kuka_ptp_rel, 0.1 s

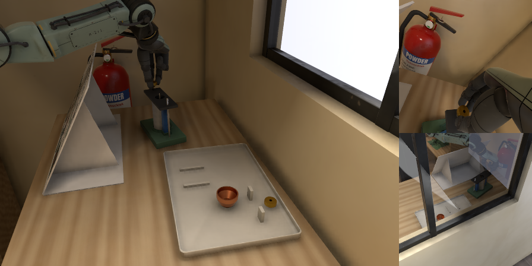R joints -18 32 72 27 -78 -47, 668 305 964, 0 0 -100, 41 91 0, 19, tips 20 37 148, 31 75 150, 8 75 150, -13 51 68. Torso joints 764. Camera 590 -630 1289, 21 85 -49, 97 -24 0

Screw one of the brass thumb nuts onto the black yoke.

PTP_REL {A1 -0.01, A2 -0.01, A3 -0.38, A4 0.03, A5 0.34, A6 -0.18}
GRIP(4.1)
